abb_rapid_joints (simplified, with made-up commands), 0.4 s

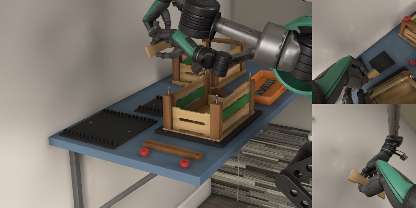R joints 77 17 -85 105 -39 -86 87, 594 63 254, 94 0 -35, 35 0 94, 24, tips 15 27 124, 23 66 125, 7 67 125, -10 43 56, -22 42 51. L joints 117 12 -87 61 87 -90 49, 605 3 269, -31 -1 -95, -95 2 31, 2, tips 15 -38 124, 23 -55 125, 6 -55 126, -10 -40 61, -21 -40 55. Torso joints 193. Base. Camera -284 1435 667, 51 -79 -35, -84 -54 -3
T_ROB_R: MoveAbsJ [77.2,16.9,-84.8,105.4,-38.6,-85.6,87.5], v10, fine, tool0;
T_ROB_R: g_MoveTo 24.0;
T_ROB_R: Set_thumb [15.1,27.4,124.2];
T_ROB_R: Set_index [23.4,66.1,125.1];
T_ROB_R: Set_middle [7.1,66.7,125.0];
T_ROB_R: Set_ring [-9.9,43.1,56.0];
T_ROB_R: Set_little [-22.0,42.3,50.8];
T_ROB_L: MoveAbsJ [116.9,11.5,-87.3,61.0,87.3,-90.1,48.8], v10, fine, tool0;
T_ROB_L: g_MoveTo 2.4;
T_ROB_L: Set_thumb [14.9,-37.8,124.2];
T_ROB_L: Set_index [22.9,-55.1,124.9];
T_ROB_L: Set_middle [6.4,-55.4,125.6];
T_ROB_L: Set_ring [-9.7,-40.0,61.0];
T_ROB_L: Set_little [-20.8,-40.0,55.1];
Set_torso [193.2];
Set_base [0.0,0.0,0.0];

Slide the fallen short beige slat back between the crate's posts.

T_ROB_R: g_MoveTo 30.4;
T_ROB_R: Set_thumb [14.8,24.0,124.5];
T_ROB_R: Set_index [23.4,69.8,125.2];
T_ROB_R: Set_middle [7.1,70.3,125.2];
T_ROB_R: Set_ring [-10.1,42.5,55.8];
T_ROB_R: Set_little [-21.6,42.3,50.7];
T_ROB_L: MoveAbsJ [117.0,11.5,-87.3,61.0,87.3,-90.1,48.8], v10, fine, tool0;
T_ROB_L: g_MoveTo 0.0;
T_ROB_L: Set_thumb [17.1,-53.5,118.3];
T_ROB_L: Set_index [21.6,-48.1,122.1];
T_ROB_L: Set_middle [5.3,-47.0,121.4];
T_ROB_L: Set_ring [-9.7,-40.5,57.6];
T_ROB_L: Set_little [-21.2,-40.9,52.3];
